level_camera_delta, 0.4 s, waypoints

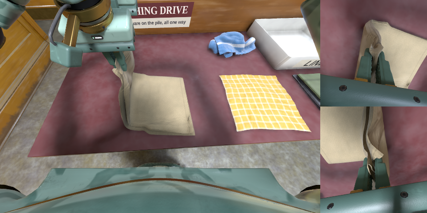R -106 202 231, -1 98 21, -100 1 -6, 7. L -116 205 354, -1 100 1, 100 1 5, 9. Base. Head 0 62. Camera 405, 0 88 47, 100 0 0

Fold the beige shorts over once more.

R475500500500501500499 L475500500499500499496 B501476500
